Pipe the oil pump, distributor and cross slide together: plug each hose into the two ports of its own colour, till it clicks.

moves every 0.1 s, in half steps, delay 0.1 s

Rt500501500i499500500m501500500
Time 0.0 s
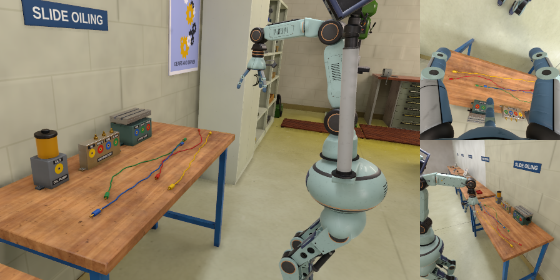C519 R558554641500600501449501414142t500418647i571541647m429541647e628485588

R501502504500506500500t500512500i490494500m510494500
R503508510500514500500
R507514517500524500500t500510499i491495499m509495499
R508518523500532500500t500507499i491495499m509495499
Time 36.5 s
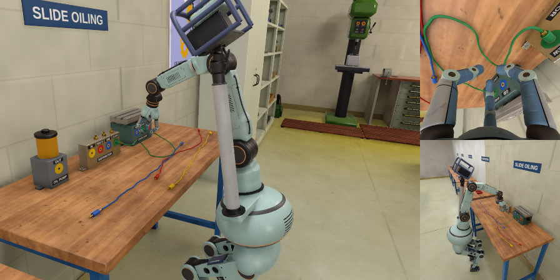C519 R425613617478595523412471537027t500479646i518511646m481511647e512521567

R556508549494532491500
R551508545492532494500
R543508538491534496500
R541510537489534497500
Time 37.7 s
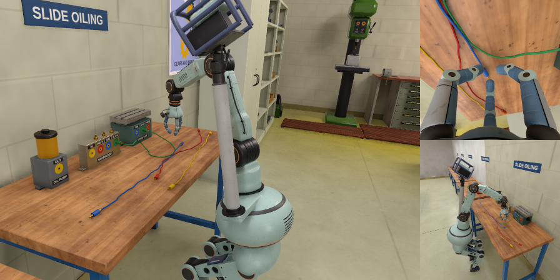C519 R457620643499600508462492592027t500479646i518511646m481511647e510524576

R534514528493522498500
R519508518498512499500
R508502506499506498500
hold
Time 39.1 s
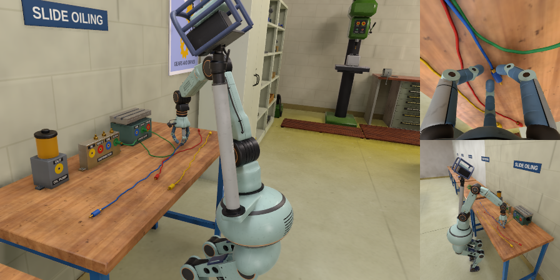C519 R466636645501600504465497594027t500479646i518511646m481511647e507527582

R500510500
hold
Rt500499501
Rt500500501i499499501m502499500
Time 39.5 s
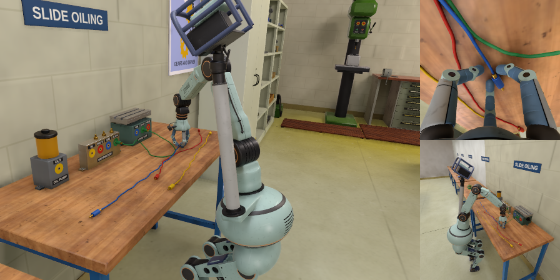C519 R466639645501600503465497594027t500479646i518511646m481511647e506528583

Rt500503501i497498501m504497500
R498506501i496498500
R498508501t500505500i495497500m504497500
R496510501t500505500i495497500m505498500
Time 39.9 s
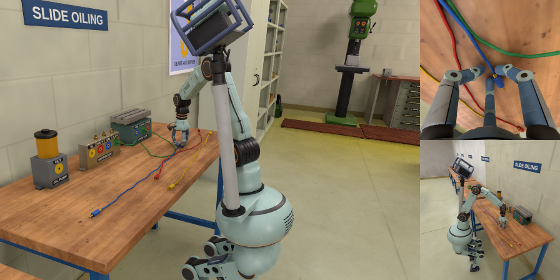C519 R466639645500600503465497594021t500481647i516509647m484509647e506528583

Rt500505500i500499500m505498500
R500512500t500505500m501500499
R500512500t500505500i501501500
Rt500504500
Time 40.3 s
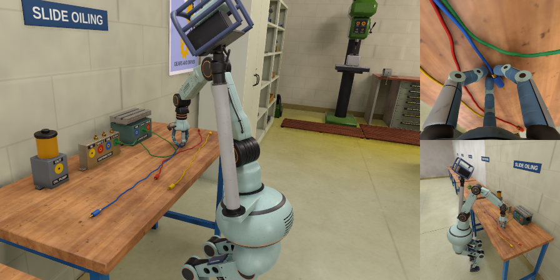C519 R465639645500600504465497594015t500488646i515508647m485507647e506528583

Rt500504500
Rt500504500m501501500
hold
Rt500503500
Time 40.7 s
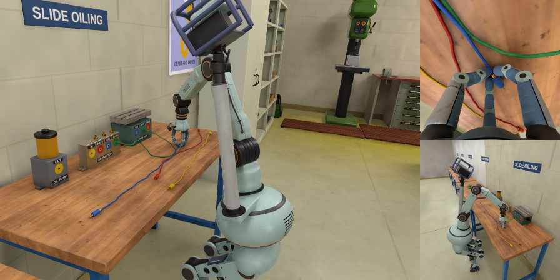C519 R465639645500600504465497594011t500493646i514508646m485508646e506528583

Rt500504500
hold
Rt500504500
Rt500504500
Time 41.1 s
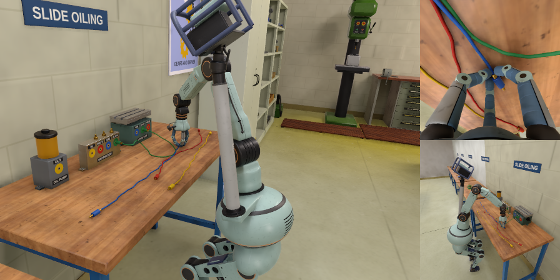C519 R465639644500600503465497594010t500495646i514509646m485508647e506528583

Rt500504500
Rt500505497i493495496m508496496
R499494504t500512493i484489491m517490491
R497470503t500518488i476485484m524486484
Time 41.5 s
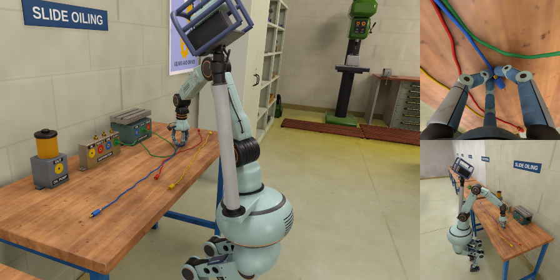C519 R465639644500600503465497594006t500498646i513510646m488507645e506528583

R491446498500494500500t500514491i481487488m516491490
R484436494502486501500t500511493i484489491m509496495
R480448493502478499500
R476462494502470499500
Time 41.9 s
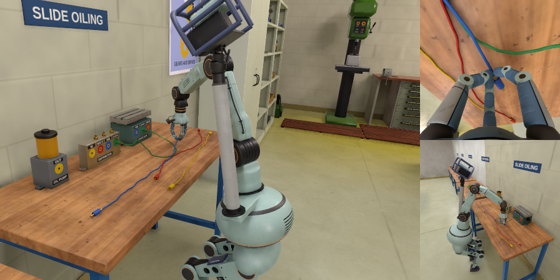C519 R462627644500600505456496590000t500499646i512509646m493502642e509525579

R476472494500466500500
R473472493501464502500
R473474493502464501500
R471476491502466501500
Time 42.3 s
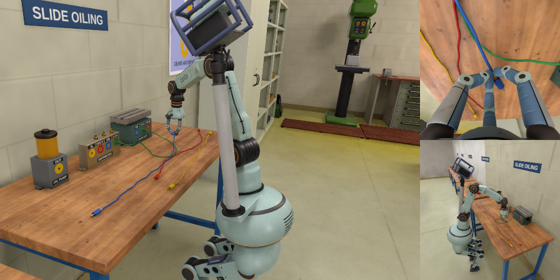C519 R457621642498600505437495577000t500499646i512509646m493502642e509525578

R469480492502466499500
R469482492502466499500
R469484492501464502500
R471486491501464502500
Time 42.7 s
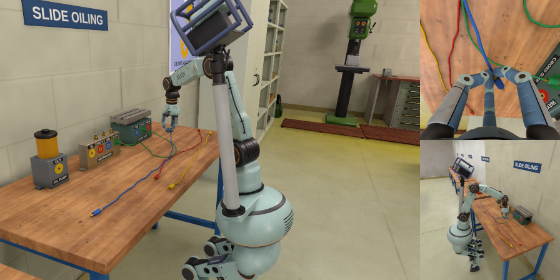C519 R450617641497600506419494558000t500499646i512509646m493502642e508525577

R471492491502466501500
R471494491502466501500
R471496493501466502500
R469498492501464502500
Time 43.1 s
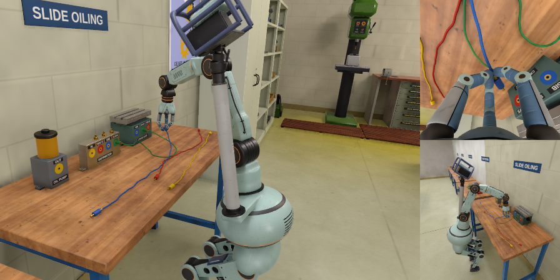C519 R443615639494600506405493532000t500499646i512509646m493502642e506526577

R469500492501464502500
R471502493501466502500
R471504493501466504500
R471506493501466504500
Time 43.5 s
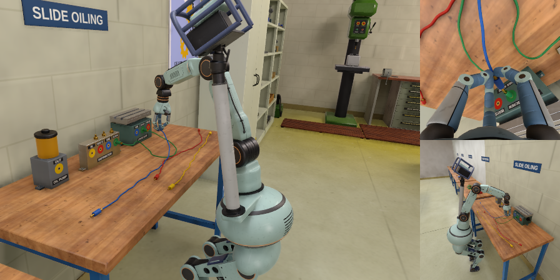C519 R437615637492600505401492509000t500499646i512509646m493502642e504527578

R470510496501468502500
R465514499502470501500
R459524502502480501500
R458532507500492500500
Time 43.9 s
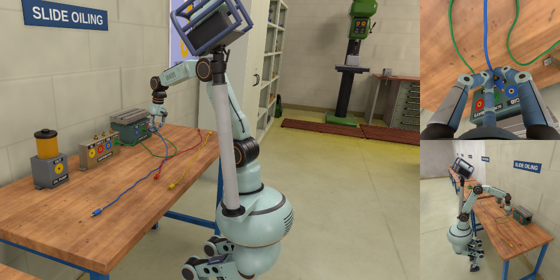C519 R430618636490599504402490485000t500499646i512509646m493502642e501529580

R471524508
R486510504
hold
hold
